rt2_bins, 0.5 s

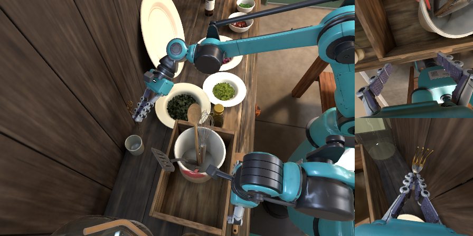R 755 -35 213, 43 70 -58, 81 -58 -10, 6. L 410 157 198, 0 0 -100, 0 -100 0, 116. Camera 522 270 832, 14 -46 -88, -98 -21 -4

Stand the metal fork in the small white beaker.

0 138 142 126 124 115 141 255 128 128 128 128 128 128 0
